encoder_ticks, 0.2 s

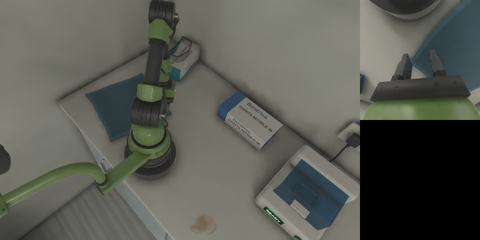R joints 52 48 132 -4 22 -8, 107 -138 62, -19 26 -95, 78 63 1, 42. Camera -308 221 809, 36 -42 -83, -69 -72 6
2644,2589,3554,1997,2294,1961,42

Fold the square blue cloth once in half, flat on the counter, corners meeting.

2688,2605,3564,1999,2272,1989,42
